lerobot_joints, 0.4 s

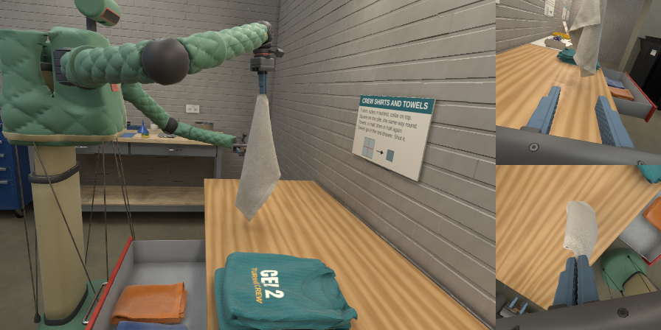R joints 92 51 -73 105 91 -104 -87, 775 -278 1387, 10 0 -100, -64 -77 -6, 2. L joints 35 47 -47 85 145 -63 -95, 790 226 1029, 3 -100 -7, -100 -3 0, 45. Torso joints 875. Base. Camera 542 -1461 1387, 16 96 -24, 99 -14 7
{"right_j1.pos": 91.8, "right_j2.pos": 51.5, "right_j3.pos": -72.9, "right_j4.pos": 104.9, "right_j5.pos": 90.9, "right_j6.pos": -103.9, "right_j7.pos": -87.1, "right_grip.pos": 2, "left_j1.pos": 34.8, "left_j2.pos": 46.7, "left_j3.pos": -46.6, "left_j4.pos": 84.5, "left_j5.pos": 144.5, "left_j6.pos": -62.7, "left_j7.pos": -94.5, "left_grip.pos": 41, "t1.pos": 875.2, "forward.pos": 0.0, "left.pos": 0.0, "turn_left.pos": 0.0}

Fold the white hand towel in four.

{"right_j1.pos": 91.8, "right_j2.pos": 51.5, "right_j3.pos": -72.8, "right_j4.pos": 104.9, "right_j5.pos": 90.9, "right_j6.pos": -103.8, "right_j7.pos": -87.0, "right_grip.pos": 0, "left_j1.pos": 34.8, "left_j2.pos": 46.7, "left_j3.pos": -46.6, "left_j4.pos": 84.5, "left_j5.pos": 144.5, "left_j6.pos": -62.7, "left_j7.pos": -94.5, "left_grip.pos": 41, "t1.pos": 875.2, "forward.pos": 0.0, "left.pos": 0.0, "turn_left.pos": 0.0}
